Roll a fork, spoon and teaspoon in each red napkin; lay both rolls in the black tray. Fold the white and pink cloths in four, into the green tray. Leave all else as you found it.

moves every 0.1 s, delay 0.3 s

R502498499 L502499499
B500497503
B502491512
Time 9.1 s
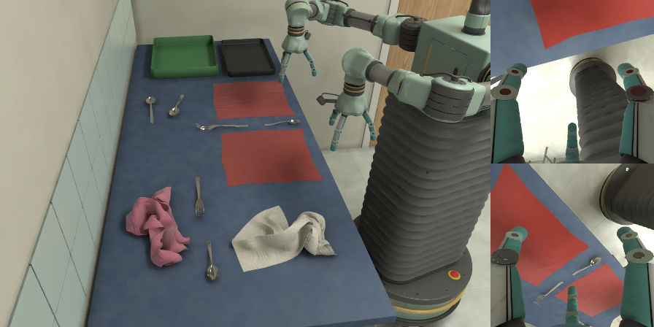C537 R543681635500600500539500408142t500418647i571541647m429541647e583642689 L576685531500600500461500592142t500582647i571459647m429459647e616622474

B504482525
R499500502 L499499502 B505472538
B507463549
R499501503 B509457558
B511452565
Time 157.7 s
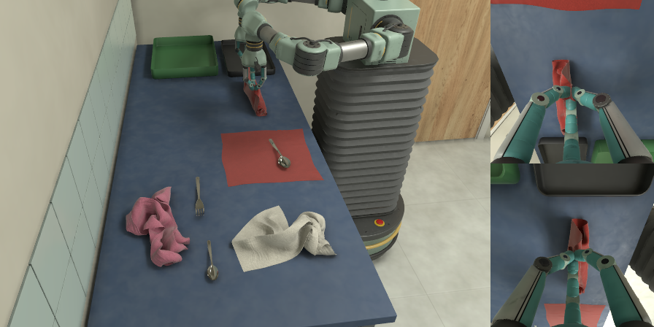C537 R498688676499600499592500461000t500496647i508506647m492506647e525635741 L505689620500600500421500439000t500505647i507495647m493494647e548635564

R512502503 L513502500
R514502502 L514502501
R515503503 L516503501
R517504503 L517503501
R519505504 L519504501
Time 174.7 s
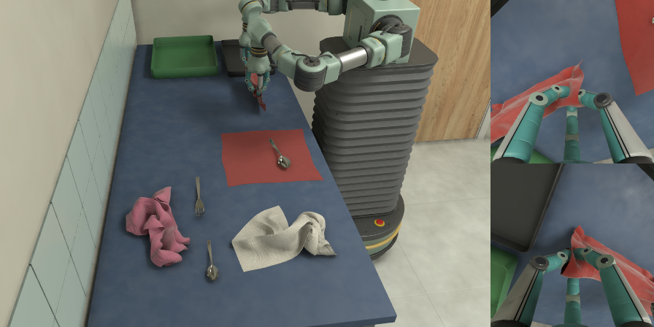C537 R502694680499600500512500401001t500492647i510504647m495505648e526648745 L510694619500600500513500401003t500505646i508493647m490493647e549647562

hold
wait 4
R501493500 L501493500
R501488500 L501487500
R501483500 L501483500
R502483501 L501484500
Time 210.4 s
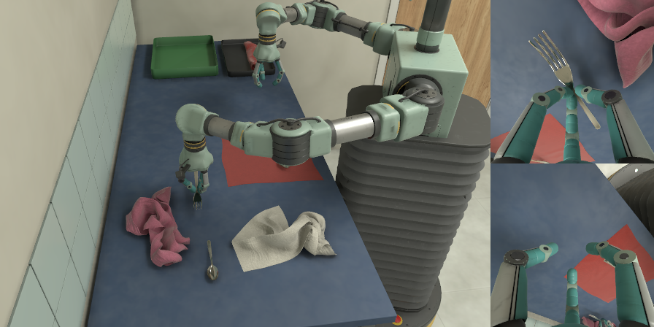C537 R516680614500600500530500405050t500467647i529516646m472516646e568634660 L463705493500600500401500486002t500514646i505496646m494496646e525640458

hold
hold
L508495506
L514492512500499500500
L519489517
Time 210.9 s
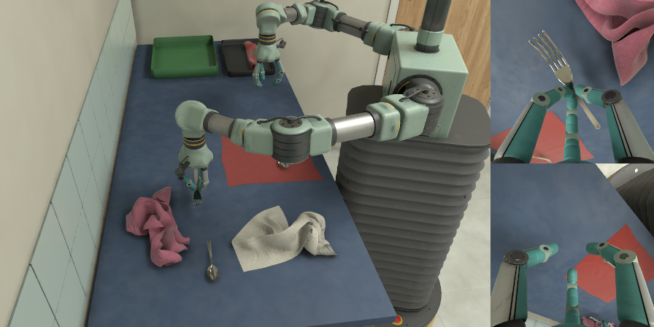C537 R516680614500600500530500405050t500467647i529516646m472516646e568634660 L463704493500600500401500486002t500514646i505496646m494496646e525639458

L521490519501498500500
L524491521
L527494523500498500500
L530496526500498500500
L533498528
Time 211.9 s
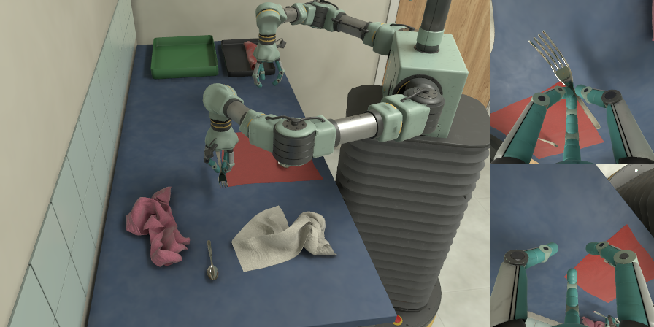C537 R516680614500600500530500405050t500467647i529516646m472516646e568634660 L482700510500600500402500482002t500514646i505496646m494496646e526638455

L543499537500498499500
L542498537501497499500
L541498535
L538498533500498500500
L536499531500498500500
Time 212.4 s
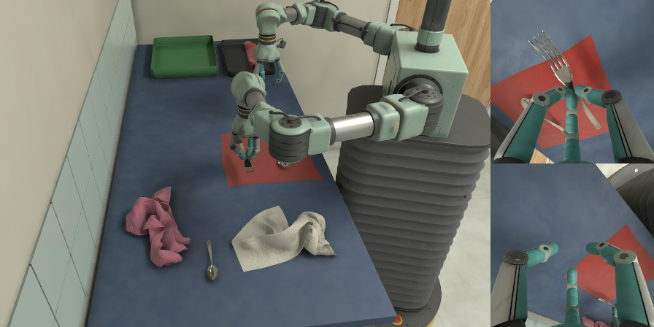C537 R516680614500600500530500405050t500467647i529516646m472516646e568634660 L501700527500600500402500479002t500514646i505496646m494496646e524640461

L532500528500498500500
R501499500 L529501524
L524503521500499500500
L521507517
L517512514501499499500
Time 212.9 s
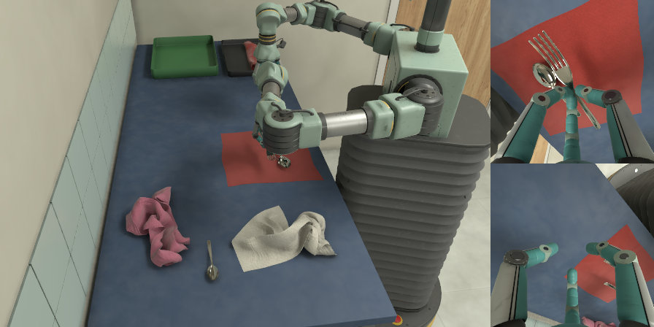C537 R516680614500600500530500405050t500467647i529516646m472516646e568634660 L519700543500600500403500475002t500514646i505496646m494496646e520643474

L513514511
L508510506
L504504502
hold
hold
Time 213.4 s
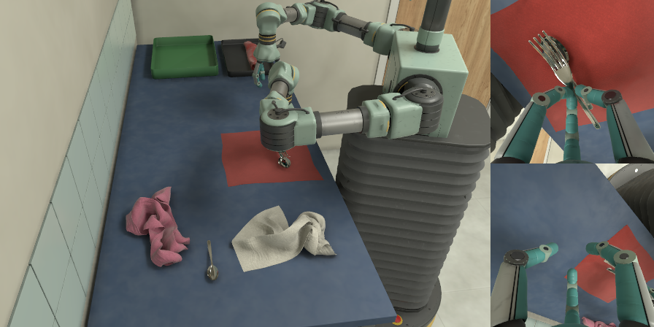C537 R516680614500600500530500405050t500467647i529516646m472516646e568634660 L527704551500600500404500474002t500514646i505496646m494496646e520647480

hold
hold
L500499499
hold
L500499498
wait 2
L501498500500500501500
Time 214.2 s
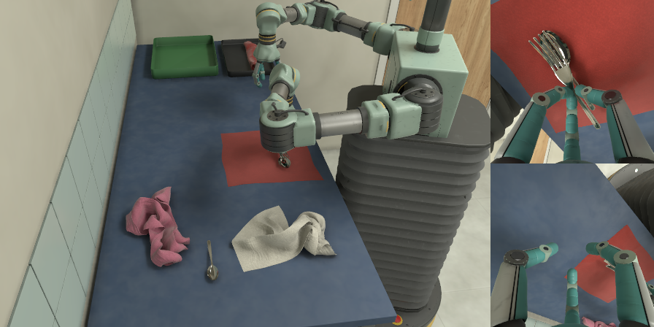C537 R516680614500600500530500405050t500467647i529516646m472516646e568634660 L527706551501600501404501474002t500514646i505496646m494496646e520648481

hold
L501500499
L501502498
L501505497
L501507497
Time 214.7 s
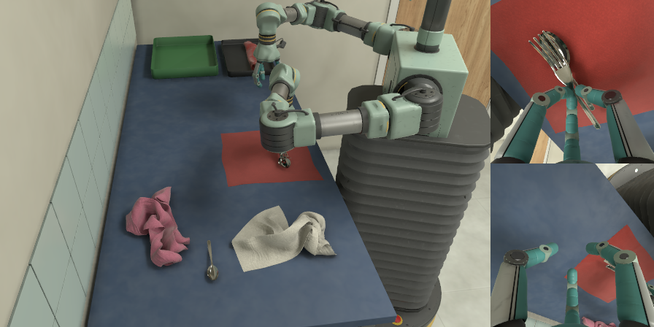C537 R516680614500600500530500405050t500467647i529516646m472516646e568634660 L527706551500600501404500474002t500514646i505496646m494496646e520648481

L501508497
L501507498
L501505498
hold
hold
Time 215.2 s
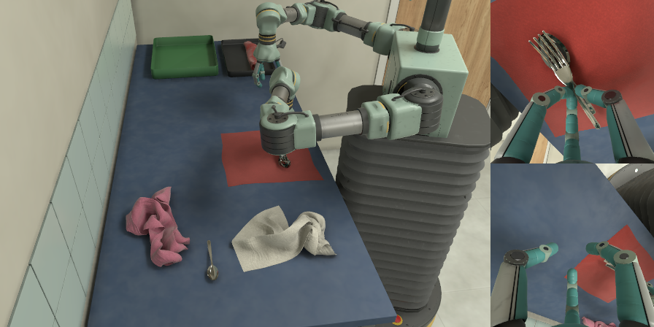C537 R516680614500600500530500405050t500467647i529516646m472516646e568634660 L527709550500600501404500474002t500514646i505496646m494496646e520650480

hold
Lt500491495i488507492m511507492
Lt500497499i496502498m504503498
Lt500501500i501500500m499500500
Lt500502500i502499500m499499500
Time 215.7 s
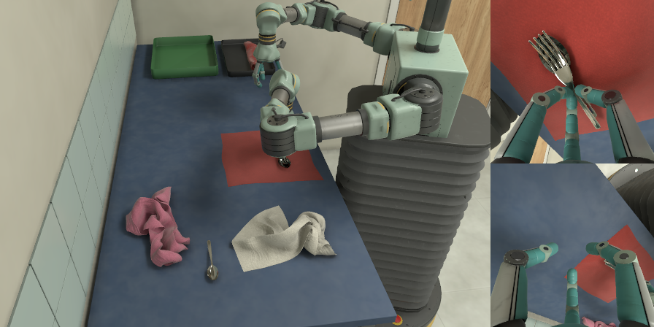C537 R516680614500600500530500405050t500467647i529516646m472516646e568634660 L527710550500600501404500474002t500514646i505496646m494496646e520651480

Lt500503500i503499500m498498500
Lt500503499i503498499m497498499
Lt500511500i513492500m487493500
Lt500512500i516491500m485492500
Lt500507500
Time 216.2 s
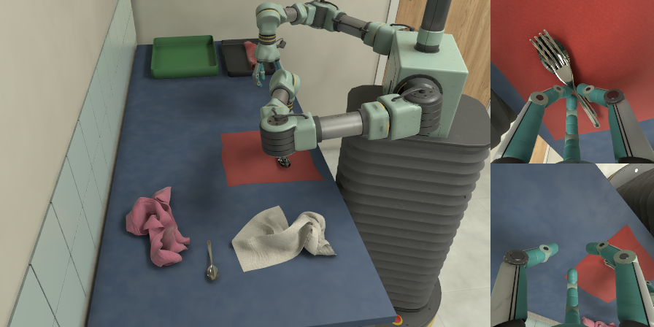C537 R516680614500600500530500405050t500467647i529516646m472516646e568634660 L527710550500600501404500474009t500518647i508495646m492494646e520651480

hold
Lm497499501
hold
hold
L501490500
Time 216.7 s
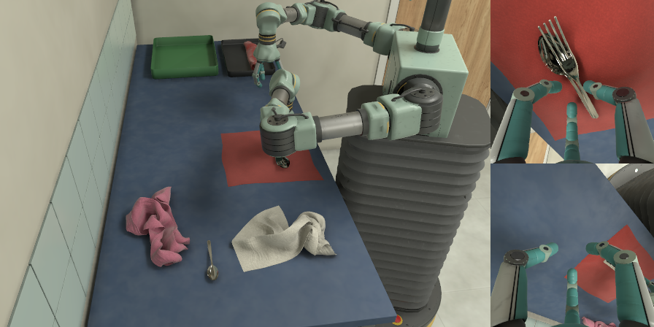C537 R516680614500600500530500405050t500467647i529516646m472516646e568634660 L527710550500600501404500474039t500528646i524486646m477486646e520651480

L501481499
L500474499
L500474497
L497476493
L494480489
L489485482499501500500
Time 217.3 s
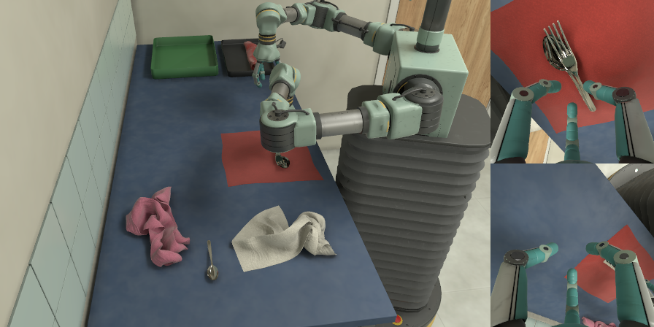C537 R516680614500600500530500405050t500467647i529516646m472516646e568634660 L527704550500600501404500474040t500528646i524486646m476486647e520647480

L486489476
L482492471500501500500e505495472
L481493468e506497469
L479493465500501500500e508497468
L477492463500502500500
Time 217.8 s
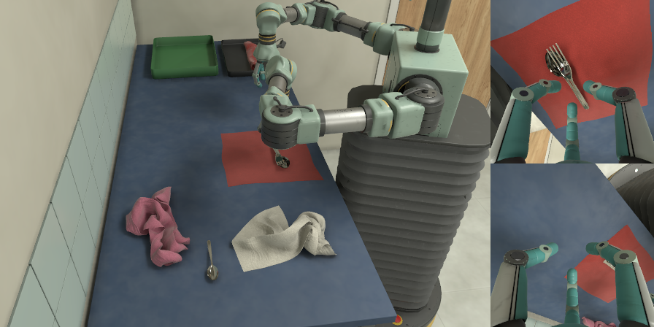C537 R516680614500600500530500405050t500467647i529516646m472516646e568634660 L521696542500600500403500475040t500528646i524486646m476486647e521640471

L476493461
L475493460500502500500
L473492458
L472491456500502500500
L471491454
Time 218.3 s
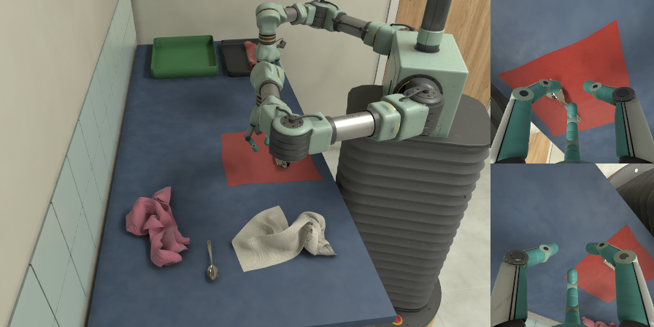C537 R516680614500600500530500405050t500467647i529516646m472516646e568634660 L511694526500600501403500477040t500528646i524486646m476486647e525639459

L471491453499502500500
L470491453499502501500
L470491452
L473492450500501501500
L478494448500501500500
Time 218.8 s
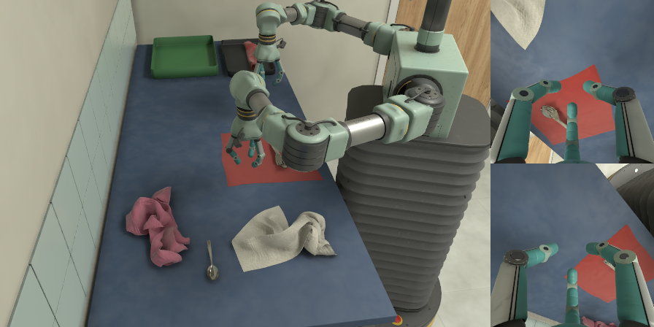C537 R516680614500600500530500405050t500467647i529516646m472516646e568634660 L496690504501600500402501480040t500528646i524486646m476486647e532634443

L484497446500502500500
L489500445
L492501445
L493501447499501501500
L493501449
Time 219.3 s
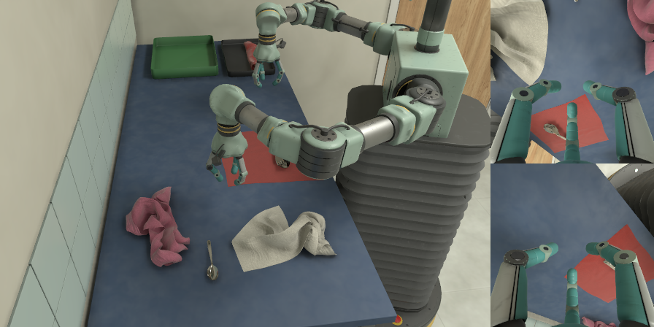C537 R516680614500600500530500405050t500467647i529516646m472516646e568634660 L487688482501600501402501482040t500528646i524486646m476486647e538632435

L493501451
L494501453500501500500
L494500456
L495501458
L495501462
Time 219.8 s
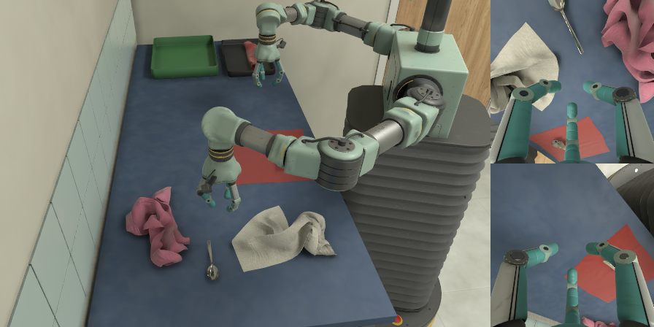C537 R516680614500600500530500405050t500467647i529516646m472516646e568634660 L483690457500600501401500483040t500528646i524486646m476486647e546632426

L496502466
L497505470499501500500
L498511476
L499516482
L500520488
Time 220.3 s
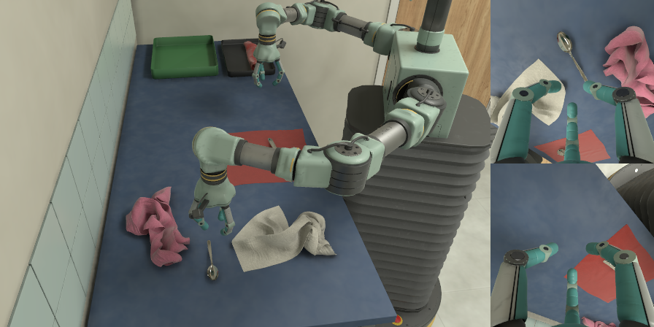C537 R516680614500600500530500405050t500467647i529516646m472516646e568634660 L479691438500600501401501484040t500528646i524486646m476486647e549633423

L501522491
L502523493
L502522493
L502514496500500501500
hold
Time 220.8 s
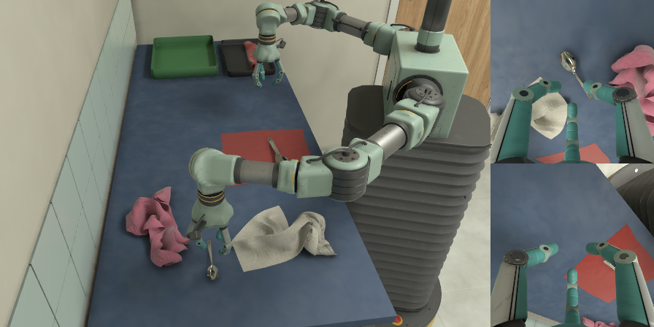C537 R516680614500600500530500405050t500467647i529516646m472516646e568634660 L479700431501600500401501485040t500528646i524486646m476486647e549636423

hold
hold
hold
hold
hold
L502498502
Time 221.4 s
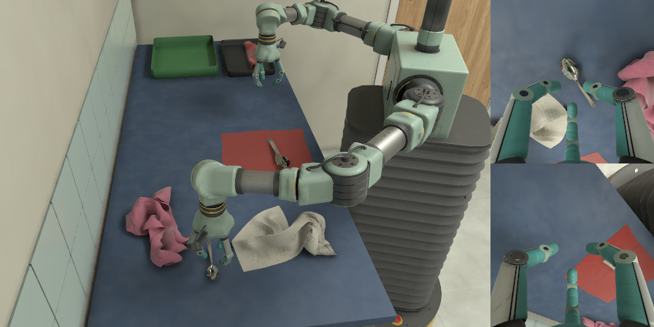C537 R516680614500600500530500405050t500467647i529516646m472516646e568634660 L479705430500600500401500485040t500528646i524486646m476486647e549639422

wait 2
L501497501
hold
L501498501
hold
L502503501
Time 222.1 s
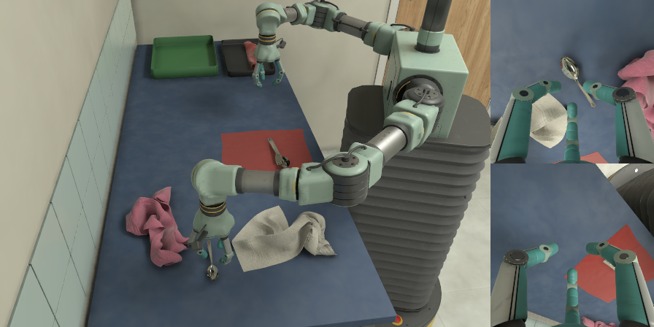C537 R516680614500600500530500405050t500467647i529516646m472516646e568634660 L479705430500600500401500485040t500528646i524486646m476486647e550639422

L501508501
L501514500500499500500
L501517500
L501517499
L501513500
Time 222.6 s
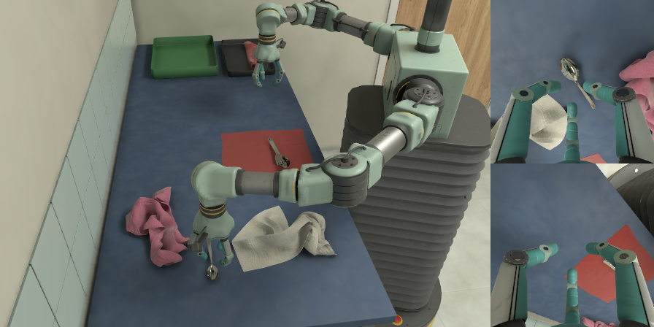C537 R516680614500600500530500405050t500467647i529516646m472516646e568634660 L479708430500600501401500485040t500528646i524486646m476486647e549640423

L501507500
hold
hold
hold
Lt500495500i497502500m505503499
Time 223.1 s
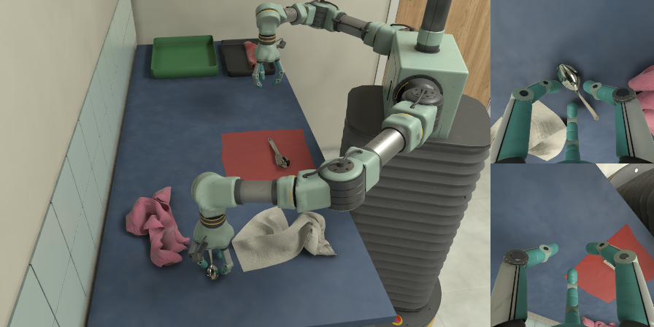C537 R516680614500600500530500405050t500467647i529516646m472516646e568634660 L479714430500600501401500484040t500528646i524486646m476486647e549643423

L501499501
Lt500495500i497502500m505503500
Lt500495500i497502500m504502500
Lt500495500i497502500m504502500
Lt500495500i497502500m504502500
Lt500495500i496502500m504502500
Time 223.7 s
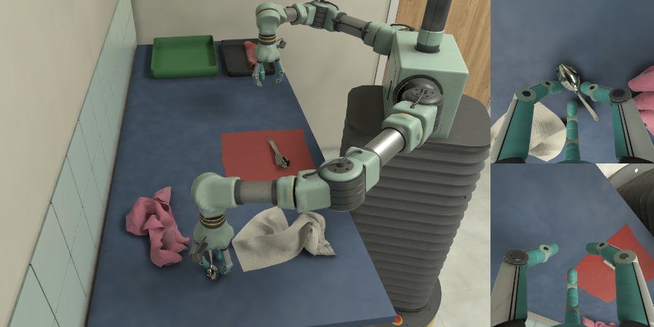C537 R516680614500600500530500405050t500467647i529516646m472516646e568634660 L479714430500600501401500484030t500523646i521488646m481489647e549643423

Lt500495500m504502500
Lt500495500i496502500m504503500
Lt500495500i496502500m504503500
Lt500500499i496503500m504503500
Lt500501500i496503500m505503500
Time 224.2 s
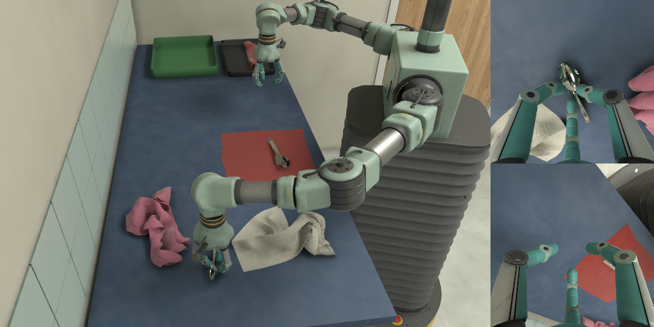C537 R516680614500600500530500405050t500467647i529516646m472516646e568634660 L479714430500600501401500484017t500515647i517490646m487492647e549643423

Lt500502500i496503500m505503500
Li496503500m505503500
Li496503500m505503500
Li495503500
Li495502500
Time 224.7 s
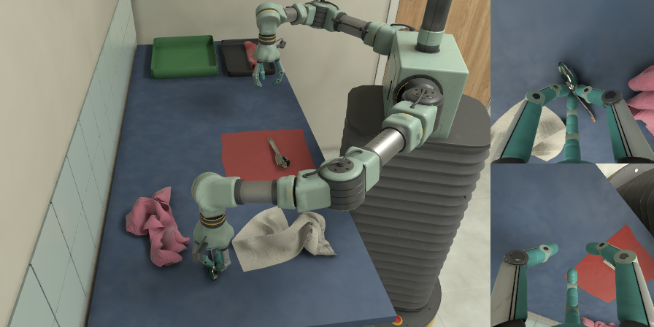C537 R516680614500600500530500405050t500467647i529516646m472516646e568634660 L479714430500600501401500484008t500514647i511494647m493496647e549643423

Lm502501499
Lt500495498i493504495m508504495
Lt500490495i487507491m514508490
Lt500487493i484509488m518510487
Lt500490495
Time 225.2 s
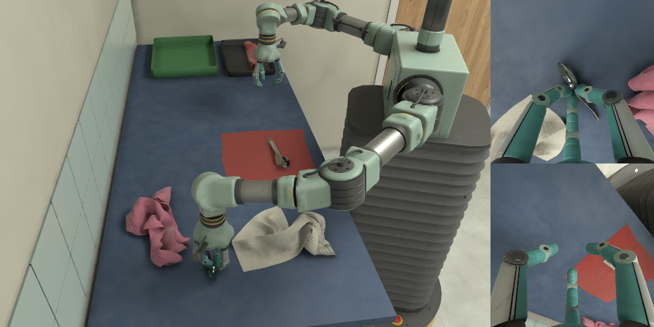C537 R516680614500600500530500405050t500467647i529516646m472516646e568634660 L479714430500600500401500484003t500515647i508496648m495498648e549643423

Lm517506489
Lt500502503i498498501m500497501
Lt500500502i497499501
Lt500498501
L500499500t500495500
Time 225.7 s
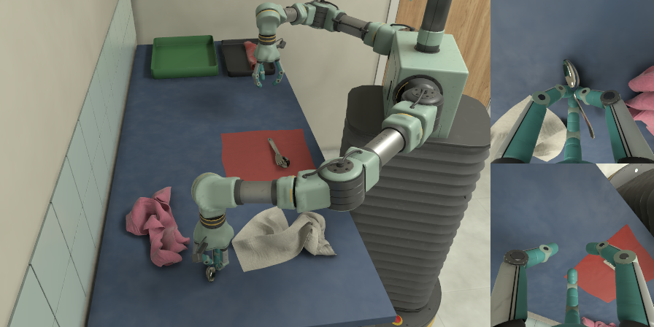C537 R516680614500600500530500405050t500467647i529516646m472516646e568634660 L479714430500600500401500484000t500510644i507499646m496501646e549643423

Lt500495500
L499500501t500494500m503500499
L499500501t500495497i492504495m508504495
Lt500491494i486508491m514508491
L499500500t500488492i481511487m519511487
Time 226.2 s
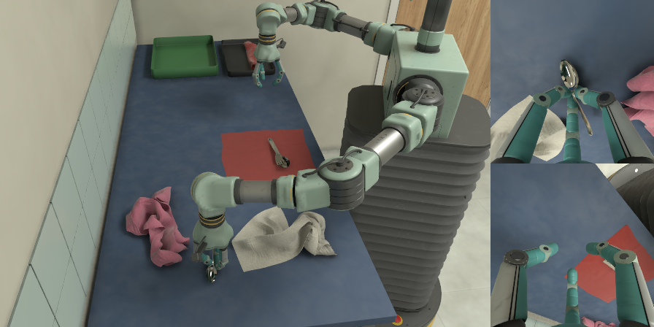C537 R516680614500600500530500405050t500467647i529516646m472516646e568634660 L478714430500600501401500484000t500509648i507496648m494497648e548643423

hold
L499499500
hold
hold
hold
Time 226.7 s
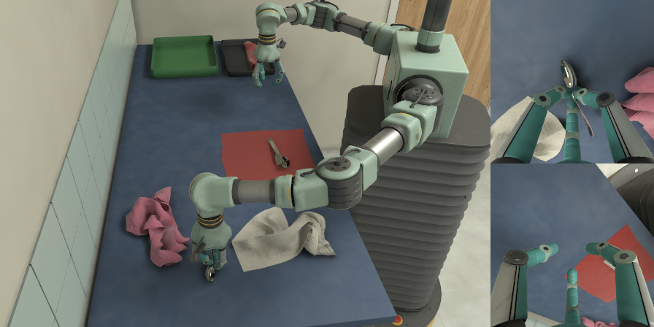C537 R516680614500600500530500405050t500467647i529516646m472516646e568634660 L477714429500600501401500484000t500507646i506497647m495497647e547643424

hold
L501496501
L501492501
L501486501
L502482501t500492496i487508492m514508492
L502481501t500495498i491505495m510505495
L502481501t500495497
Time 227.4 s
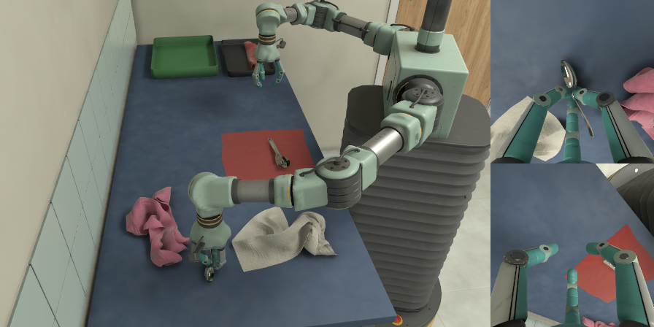C537 R516680614500600500530500405050t500467647i529516646m472516646e568634660 L477713429500600501401500484000t500507646i506497647m495497647e547643425

L502484500
L501487500
L501492500
L501495501m510505494
hold
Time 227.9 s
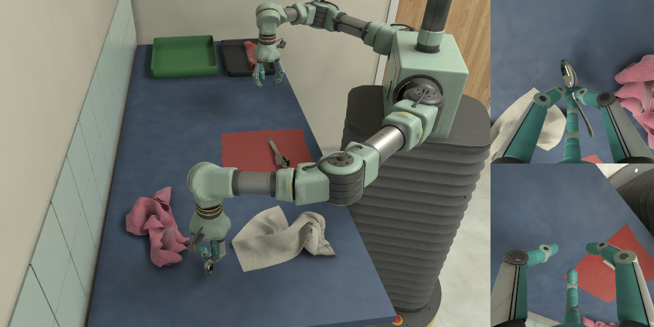C537 R516680614500600500530500405050t500467647i529516646m472516646e568634660 L477706429500600501401500484000t500508647i506497647m494497648e548640424

hold
Li490505494
hold
L502498504
L501498507
L501497509
L501497510
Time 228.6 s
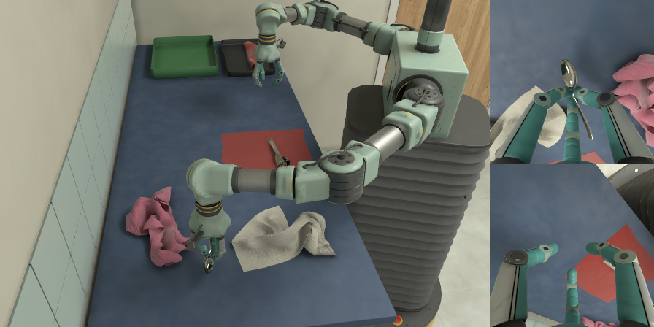C537 R516680614500600500530500405050t500467647i529516646m472516646e568634660 L477704429500600501401500484000t500508646i506497647m494498648e548639424

L501497511
L501498512500499500500
L501498513
L501498514
L500498516
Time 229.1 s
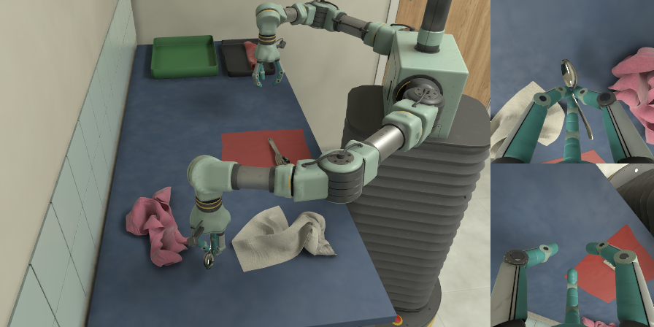C537 R516680614500600500530500405050t500467647i529516646m472516646e568634660 L477704433500600500401500484000t500508646i506497647m494498648e547639425

L500497518
L500497520
L500497521
L500497523500499500500
L500497526
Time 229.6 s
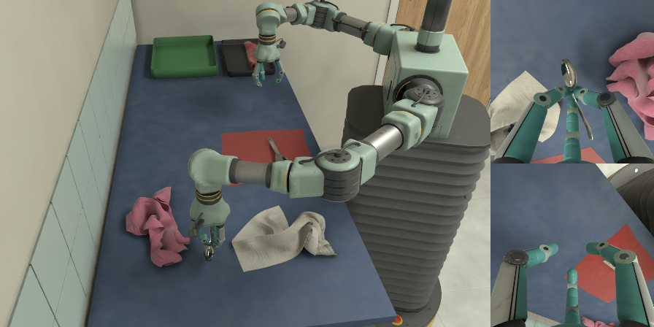C537 R516680614500600500530500405050t500467647i529516646m472516646e568634660 L476704439500600500401500483000t500508646i506497647m494498648e546639426

L499497528
L499497530500499501500
L499497532
L499497534500499500500
L500497536
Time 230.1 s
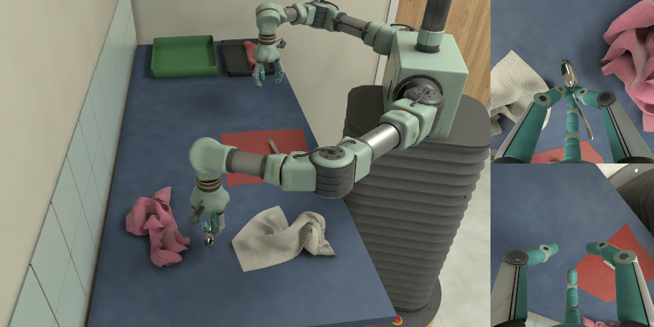C537 R516680614500600500530500405050t500467647i529516646m472516646e568634660 L476703450500600500402500482000t500508646i506497647m494498648e543639429

L500497538500499500500
L501496539
L503496540500498500500
L506497542
L509498542500498500500
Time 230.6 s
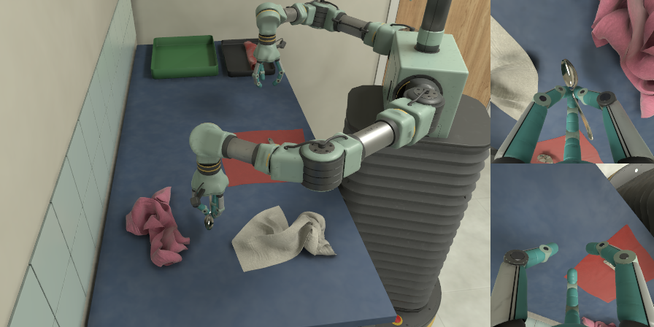C537 R516680614500600500530500405050t500467647i529516646m472516646e568634660 L475703466500600500402500481000t500508646i506497647m494498648e538639434

L512498543
L514498542501498500500
L516498543501498500500
L516498540500498500500
L512498528
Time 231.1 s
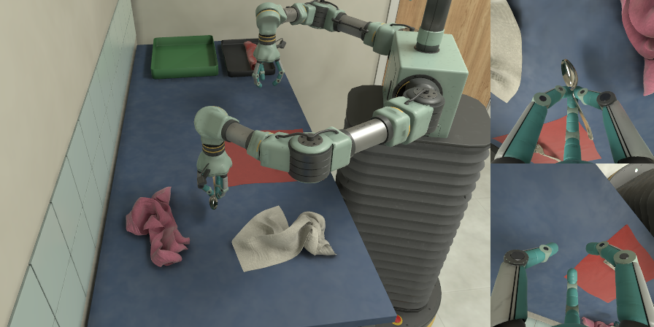C537 R516680614500600500530500405050t500467647i529516646m472516646e568634660 L477702485500600500402500478000t500508646i506497647m494498648e533639441

hold
hold
hold
hold
hold
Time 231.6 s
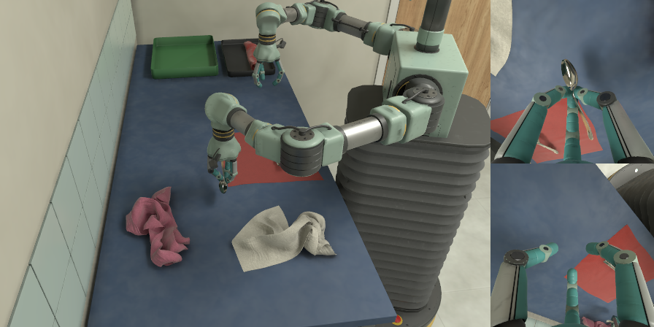C537 R516680614500600500530500405050t500467647i529516646m472516646e568634660 L482702500500600500403500476000t500508646i506497647m494498648e530640447

L501499500
L501499499
hold
hold
hold
L507498515500499500500
